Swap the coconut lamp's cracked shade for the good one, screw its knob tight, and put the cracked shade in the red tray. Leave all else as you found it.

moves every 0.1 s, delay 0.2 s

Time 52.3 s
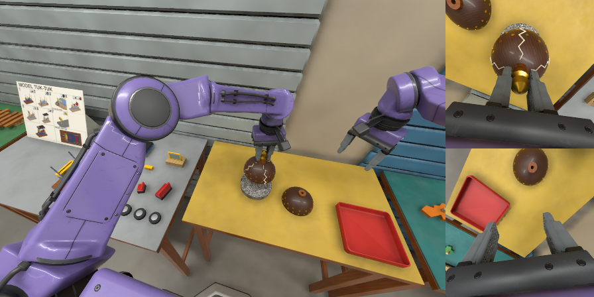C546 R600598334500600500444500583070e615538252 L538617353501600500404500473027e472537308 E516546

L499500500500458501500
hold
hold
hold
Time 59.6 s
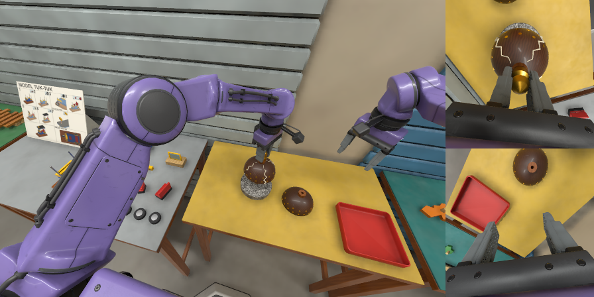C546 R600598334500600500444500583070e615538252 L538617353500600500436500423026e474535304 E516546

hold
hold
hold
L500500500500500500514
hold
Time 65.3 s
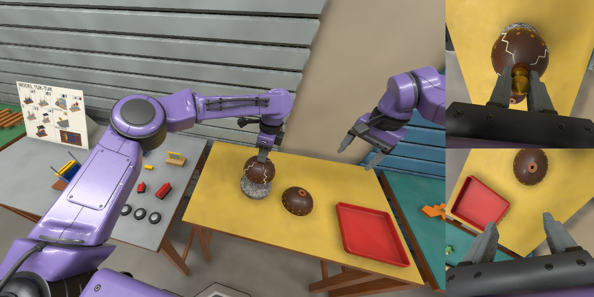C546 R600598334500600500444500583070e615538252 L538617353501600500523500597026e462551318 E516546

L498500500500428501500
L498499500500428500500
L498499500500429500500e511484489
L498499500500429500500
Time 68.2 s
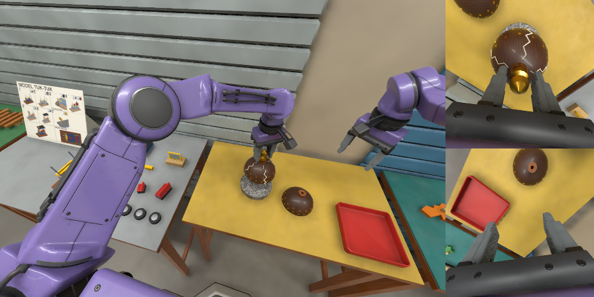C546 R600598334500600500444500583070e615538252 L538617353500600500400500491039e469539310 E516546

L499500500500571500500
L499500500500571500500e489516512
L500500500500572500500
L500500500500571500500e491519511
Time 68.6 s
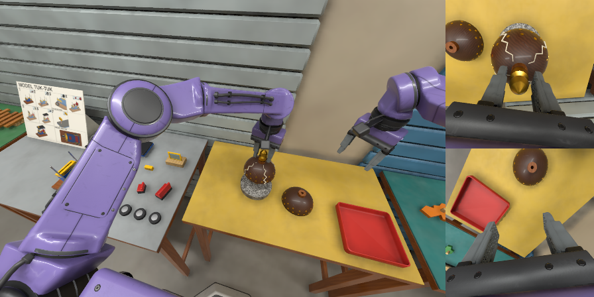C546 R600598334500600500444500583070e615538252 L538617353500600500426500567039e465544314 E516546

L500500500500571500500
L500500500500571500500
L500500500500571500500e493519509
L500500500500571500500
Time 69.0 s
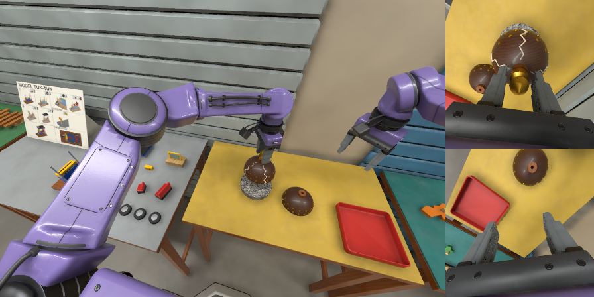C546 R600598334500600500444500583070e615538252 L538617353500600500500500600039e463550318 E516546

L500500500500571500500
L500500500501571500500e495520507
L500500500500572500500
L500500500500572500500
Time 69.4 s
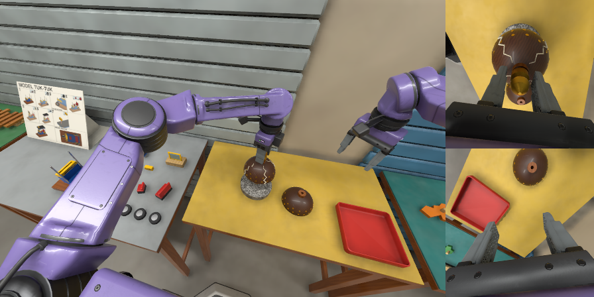C546 R600598334500600500444500583070e615538252 L538617353500600500574500568039e461556320 E516546

L499500500500571500500e497520505
L499500500500571499500
L500500500500571499500
L500500500500571500500e499518502
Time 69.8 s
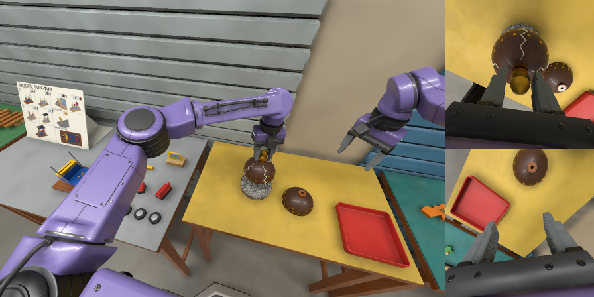C546 R600598334500600500444500583070e615538252 L538617353500600500600500491039e460563322 E516546

L500500499500567500500
L500500499500560500500e502519502
L500500500500541500500
L500501500500522500500
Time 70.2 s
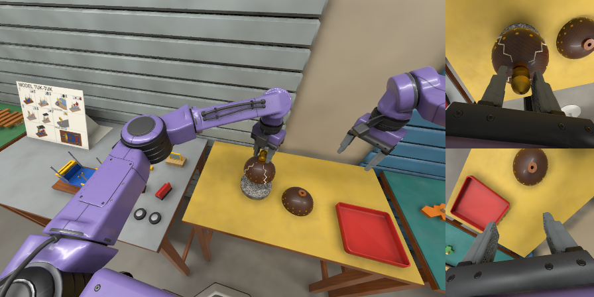C546 R600598334500600500444500583070e615538252 L538617353500600500563500422039e460568323 E516546

hold
L500500500500502500477
hold
hold
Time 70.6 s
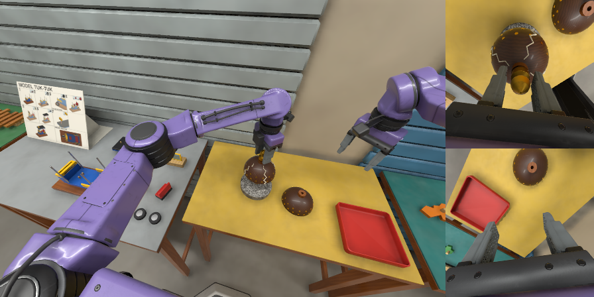C546 R600598334500600500444500583070e615538252 L538617353500600500539500408039e460571323 E516546

hold
L500499501500496500500
L500499501500480500500
L500499500500462500500
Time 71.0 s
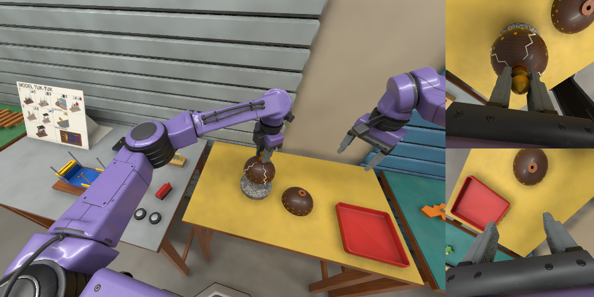C546 R600598334500600500444500583070e615538252 L538617353500600500539500408027e460571323 E516546

L500499501500445500500e497485498
L500499501500435500500
L499499501500430500500e500483498
L499499501500428500500
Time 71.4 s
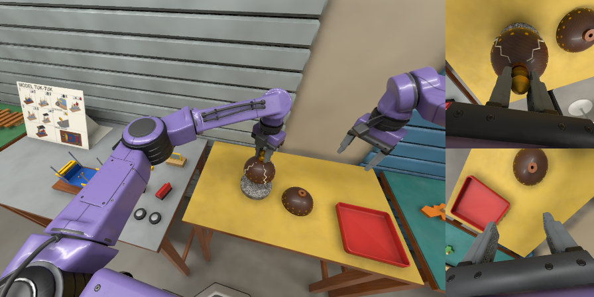C546 R600598334500600500444500583070e615538252 L538617353500600500580500440027e460566323 E516546

L499499501500428500500
L499499501500428500500e502481496
L499499501500428500500
L499499501500428501500
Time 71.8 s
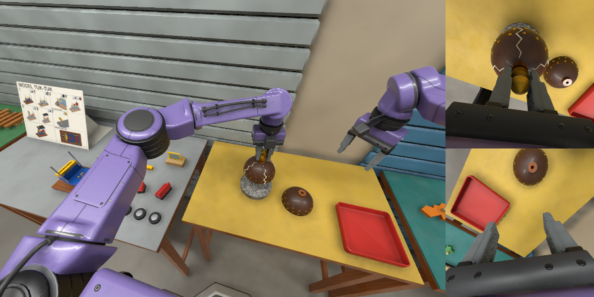C546 R600598334500600500444500583070e615538252 L538617353500600500598500519027e460560321 E516546

L499499501500428501500e504481493
L498499501500428501500
L498499501500428501500
L498499501500428501500e507483492
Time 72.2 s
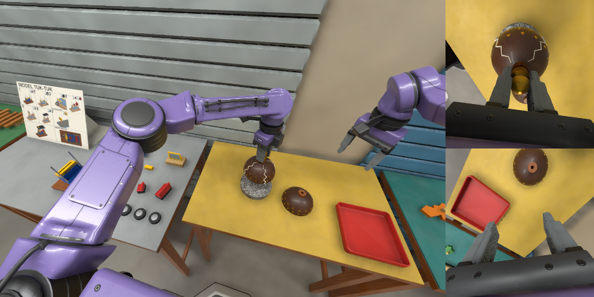C546 R600598334500600500444500583070e615538252 L538617353501600500552500585027e461554319 E516546

L498499500500428500500
L498499500500428500500
L498499500500428500500e509482489
L498499500500428500500
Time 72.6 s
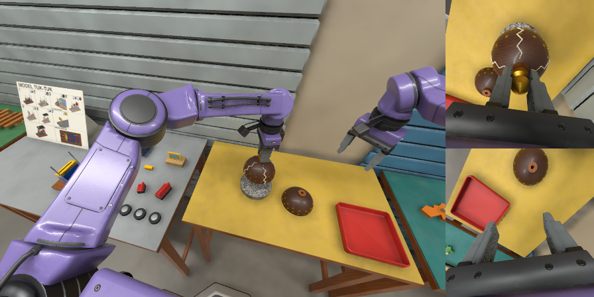C546 R600598334500600500444500583070e615538252 L538617353500600500472500596027e463547316 E516546

L498499500500428500500
L498499500499428500500e511484488
L498499499499428500500
L499498499500428500500
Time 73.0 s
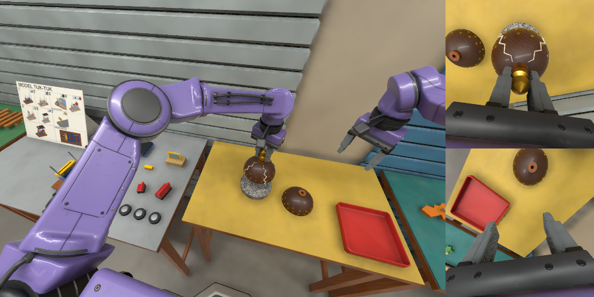C546 R600598334500600500444500583070e614538252 L538617353500600500410500544027e467541312 E516546

L499498499500428500500e513487486
L499497500500429500500
L499498499500433500500
L499497500500440500500
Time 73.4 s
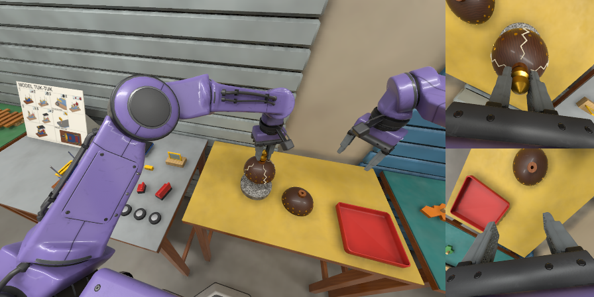C546 R600598334500600500444500583070e615538252 L538616353500600500407500463027e471537307 E516546

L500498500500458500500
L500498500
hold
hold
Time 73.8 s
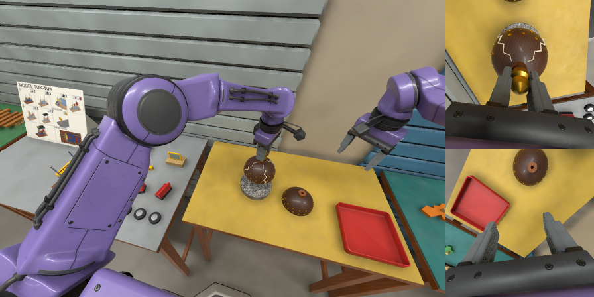C546 R600598334500600500444500583070e615538252 L538616353500600500440500420027e475535304 E516546

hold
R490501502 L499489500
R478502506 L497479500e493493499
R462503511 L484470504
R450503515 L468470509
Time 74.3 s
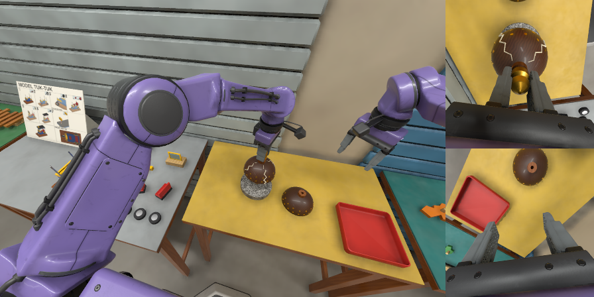C546 R599598334500600500444500583070e614538253 L538614353500600500441500419027e474533303 E516546

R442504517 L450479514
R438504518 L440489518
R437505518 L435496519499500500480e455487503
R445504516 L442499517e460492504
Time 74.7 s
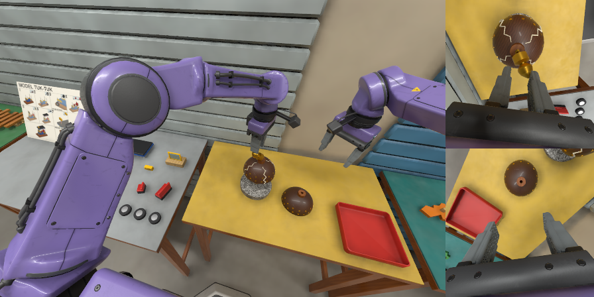C546 R583599339500600500444500583070e607537261 L527606356500600500441501419017e464527303 E516546

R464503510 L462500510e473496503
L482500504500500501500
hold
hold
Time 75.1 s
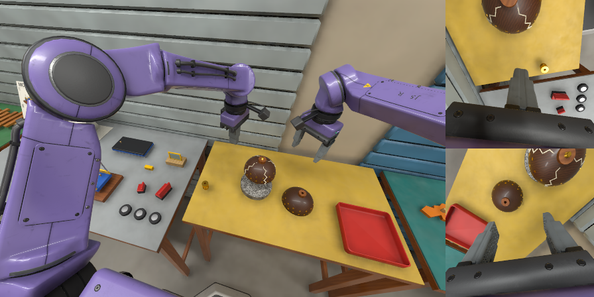C546 R567600344501600499444501583070e600538268 L510605361501600500441500419000e454525303 E516546

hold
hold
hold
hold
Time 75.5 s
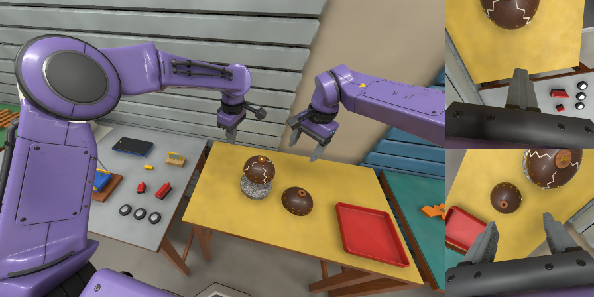C546 R566601344500600500444500583070e599538268 L509605361500600500441500419000e453525304 E516546

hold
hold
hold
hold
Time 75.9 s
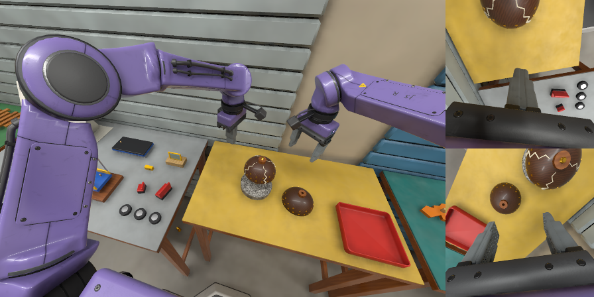C546 R566601344500600500444500583070e599538268 L509605361500600500441500419000e454525304 E516546

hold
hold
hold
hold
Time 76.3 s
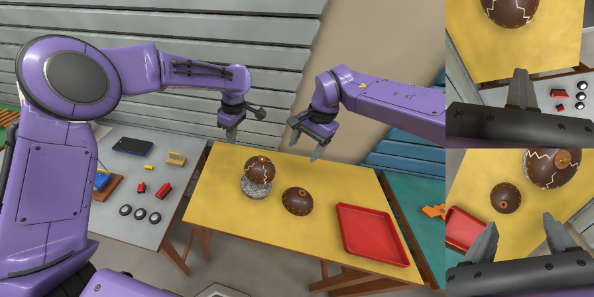C546 R566601344500600500444500583070e600538268 L509605361500600500441500419000e454525303 E516546

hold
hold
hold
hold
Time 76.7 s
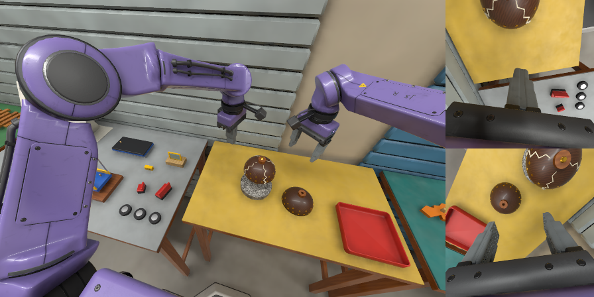C546 R566601344500600500444500583070e599538268 L509605361500600500441500419000e454525304 E516546

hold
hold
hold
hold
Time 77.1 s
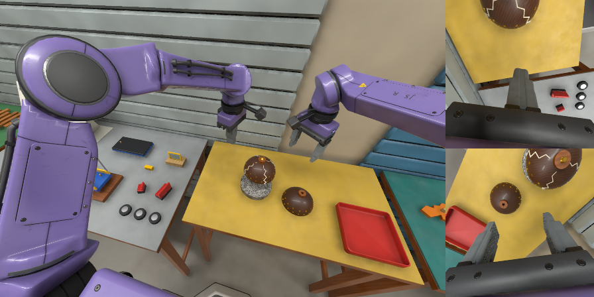C546 R566601344500600500444500583070e599538268 L509605361500600500441500419000e454525304 E516546

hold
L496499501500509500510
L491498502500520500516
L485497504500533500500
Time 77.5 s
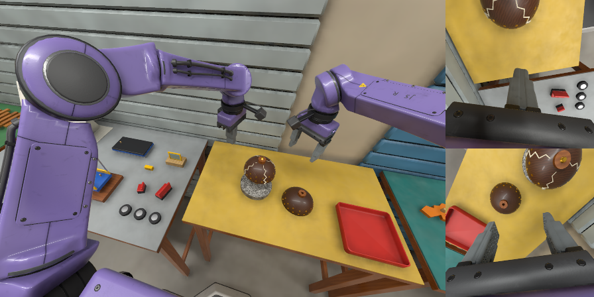C546 R566601344500600500444500583070e599538268 L509605361500600500440500420000e454525304 E516546

R498500500 L480497506500543500511
R490501503 L478496507500550500500e468510511
R480501506 L476495507500553500511
R466502510 L476495507500553500500
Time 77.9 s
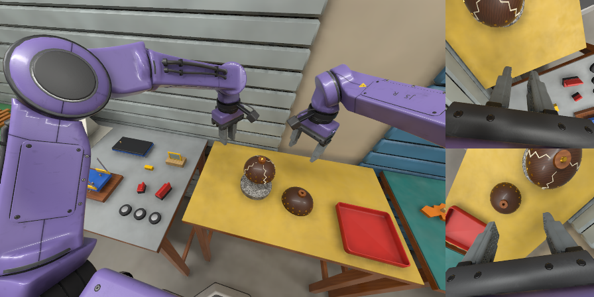C546 R566601344500600500444500583070e599538268 L504604363500600500415500448027e446526306 E516546

R454503514 L475496507500553500511
R447505515 L476496507500554500500e470515507
R447506515 L476496507500554500511e471517507
R454509513 L476496507500553500500e472518507
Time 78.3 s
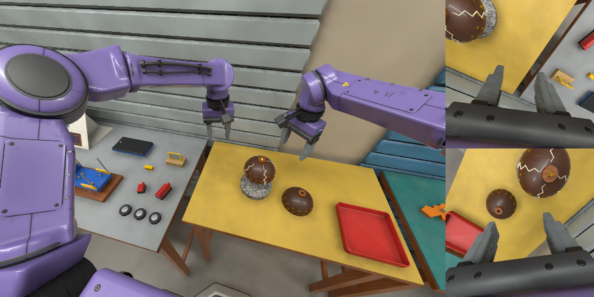C546 R557601347500600500444500583070e593539272 L497603365500600500400500500049e438529308 E516546

R463513511 L477496506500552500507e475516505
R477515507 L480496505500547500500e479515505
R488514503 L483496505500540501503e483513503
R496509501 L487497504500530501500
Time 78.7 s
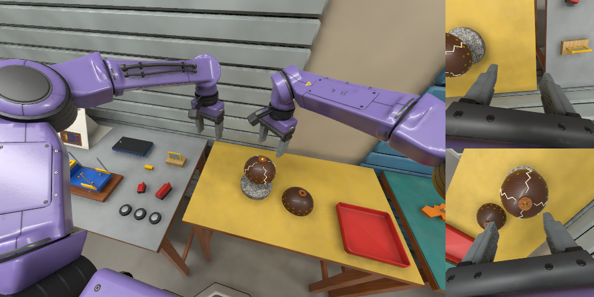C546 R540605352500600499444501583070e580543280 L489601367501600500423501564067e426536311 E516546

L491498502500521500500
L495499501500512500500
hold
hold
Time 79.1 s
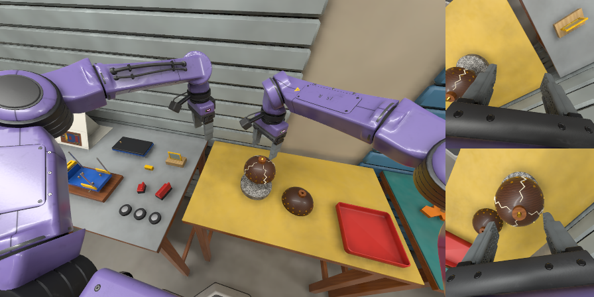C546 R537608353500600500444500583070e580544281 L484600369500600500450500586070e422539311 E516546

hold
hold
R501508500500500500491
R501516500500500500477
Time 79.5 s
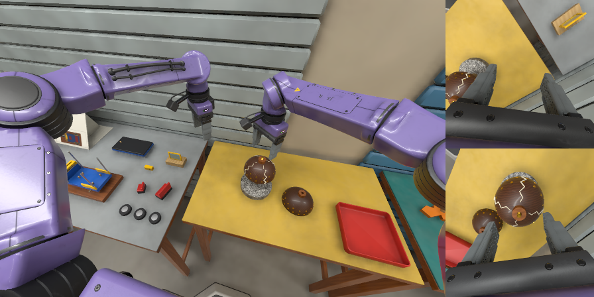C546 R538608353500600500444500583070e580544281 L484600369500600500452500588070e423539311 E516546

R502524500
R502526500500500500497
R501525499
R500521500
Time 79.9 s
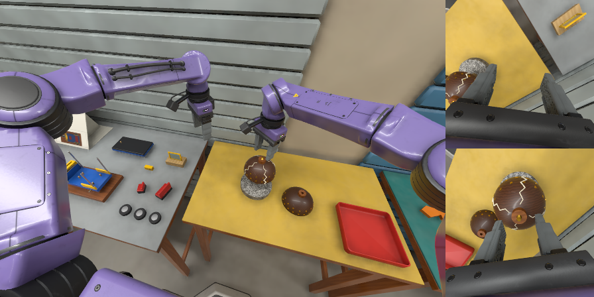C546 R538614353500600500444500583044e581546282 L484600369500600500452500588070e423539311 E516546

R500516500
R500512500
hold
R500504499
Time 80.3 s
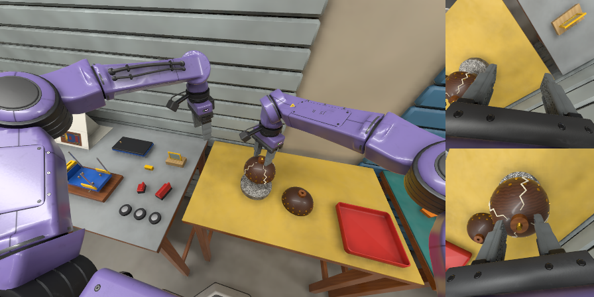C546 R538620353500600500444500583044e581549283 L484600369500600500452500588070e423539311 E516546

hold
R500501500500500500472
R500500500
hold
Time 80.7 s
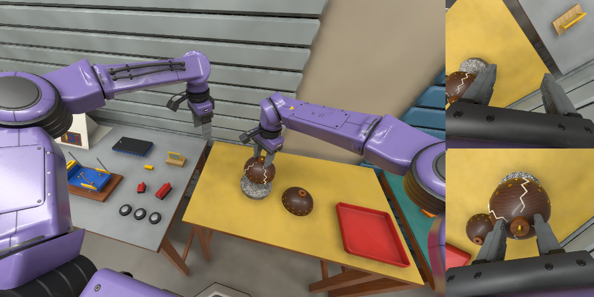C546 R538621353500600500444500583042e582550283 L484600369500600500452500588070e423539311 E516546

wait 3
R500489500
R500477500
R500462500
R502452498
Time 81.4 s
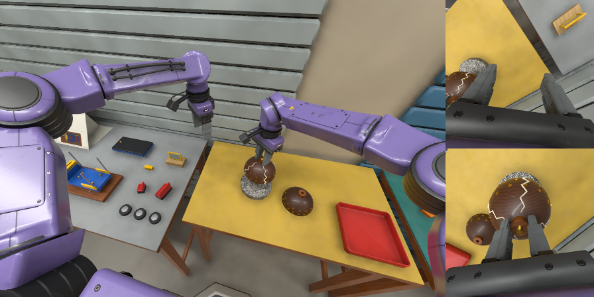C546 R538620353500600500444500583027e581548283 L484600369500600500452500588070e423539311 E516546

R511447494
R523449488
R539464480
R552480474
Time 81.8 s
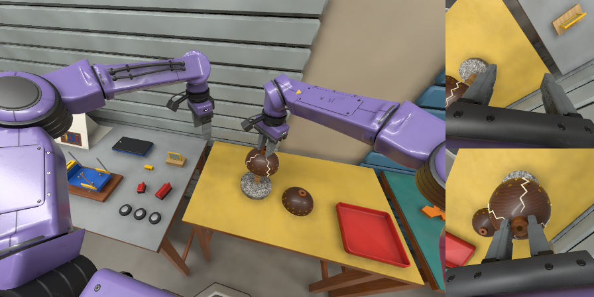C546 R539607352500600500444500583027e581543280 L484600369500600500452500588070e423539311 E516546

R560495469e549488466
R563504468e549493463
R562510468e547498462
R561515468e544503462
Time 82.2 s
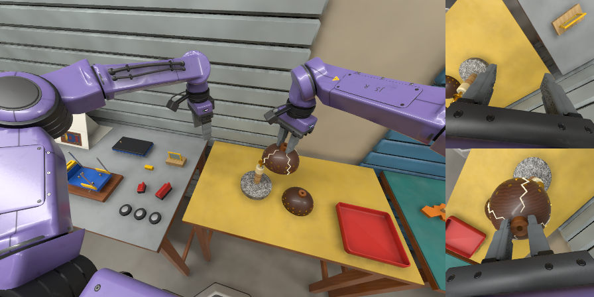C546 R556598344500600501444500583027e598536268 L484600369500600500452500588070e422539311 E516546

R560518468
R560520468
R560521469
R560522469
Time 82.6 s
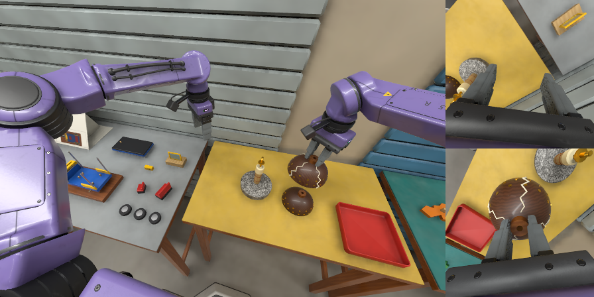C546 R577602333500600500444500583027e612538255 L484600369500600500452500588070e423539311 E516546

R560522469
R560522469
R560522469
R560522468
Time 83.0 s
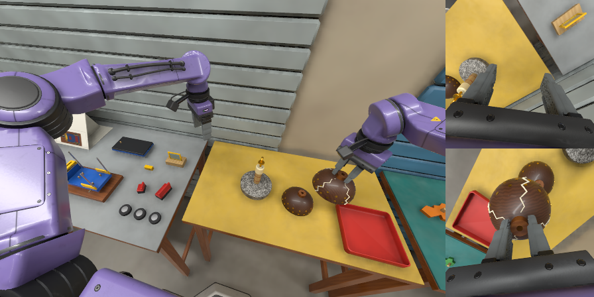C546 R597609323500600500444500583027e623543242 L484600369500600500452500588070e422539311 E516546

R560523468
R558525469
R553532472
R545541476
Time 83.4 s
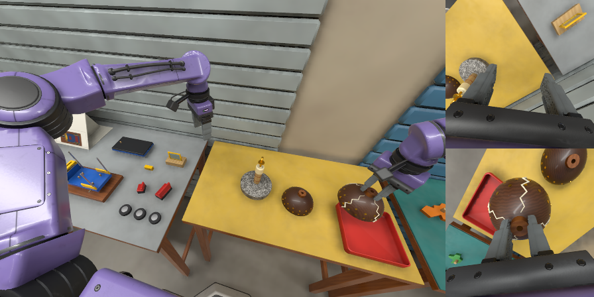C546 R617617313500600500444499583027e629550229 L484600369500600500452500588070e422539311 E516546

R531545484
R518545490
R508537496
R503526498
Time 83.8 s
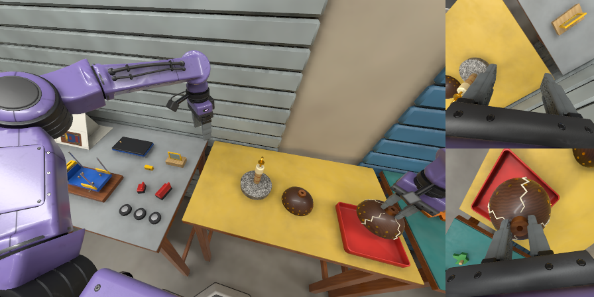C546 R630628306500600500444500583027e632556224 L484600369500600500452500588070e422539312 E516546

R501514499
R500506499
hold
hold
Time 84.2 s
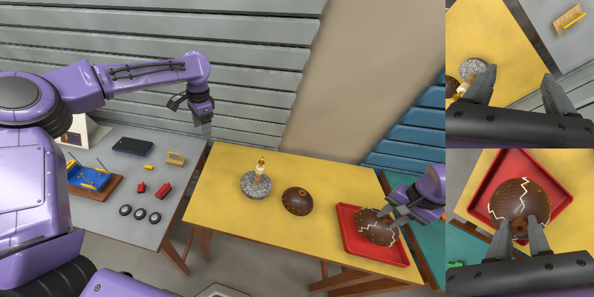C546 R632638305500600500444500583027e633559224 L484600369500600500452500588070e422539311 E516546

hold
R500510500
R500519500
R500525500
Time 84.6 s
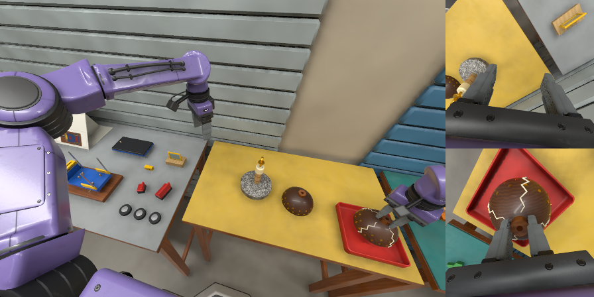C546 R632639305500600500444500583027e633559225 L484600369500600500452500588070e423539311 E516546

R499524501
R499520500
R499517500501500500519
hold
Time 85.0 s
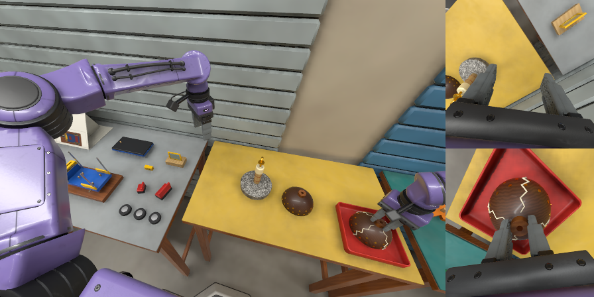C546 R632647305500600500444500583027e633561227 L484600369500600500452500588070e422539311 E516546

R500505500
hold
hold
hold
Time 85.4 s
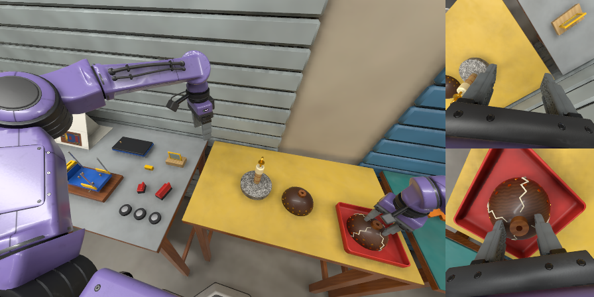C546 R632650305500600500444500583046e633562228 L484600369500600500452500588070e423539312 E516546

R500488500
R499475500500500500506
R491460505
R480455511500500500504
R464464520
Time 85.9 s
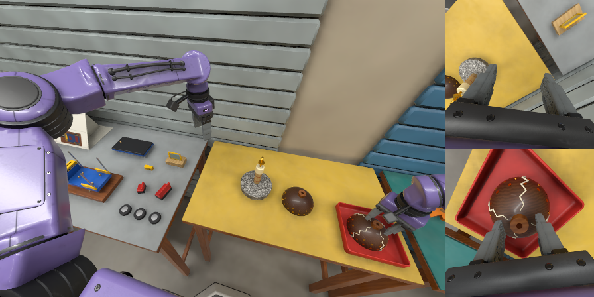C546 R632647305500600501444500583052e633561227 L484600369500600500452500588070e422539311 E516546

R451479528499500500503
R442492532
R439498535500500500504
R438499535
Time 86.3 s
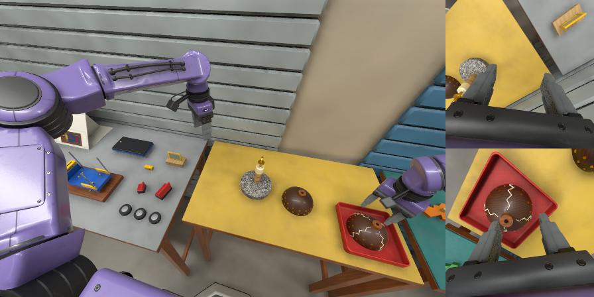C546 R620634312500600500444500583059e630554235 L484600369500600500452500588070e423539312 E516546

R439500534501500501504
R439500534
R441501533
R446502530
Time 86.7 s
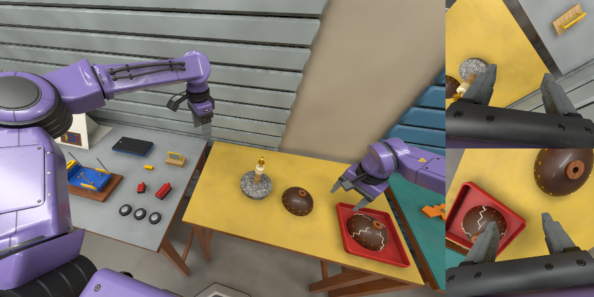C546 R600634323501600500445500583067e622551250 L484600369500600500452500588070e423539311 E516546

R455504526500500500503
R468507518
R480509512
R490508505501500501500
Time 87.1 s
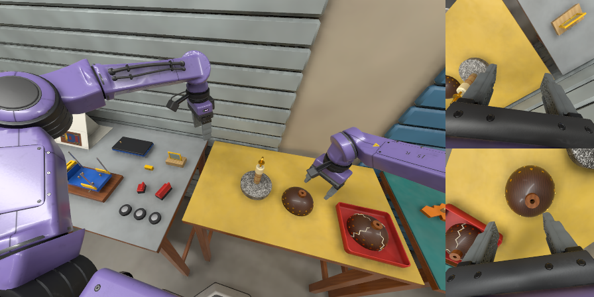C546 R582635333501600499444501583070e614551263 L484600369500600500452500588070e423539311 E516546

hold
hold
R500500500
hold
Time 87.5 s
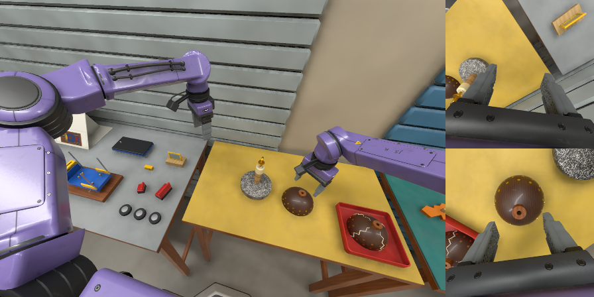C546 R579637335500600500445500583070e613552265 L484600369500600500452500588070e423539311 E516546

hold
R501508500500500500491
R501516499500500500477
R501524499
R500526499500500500497
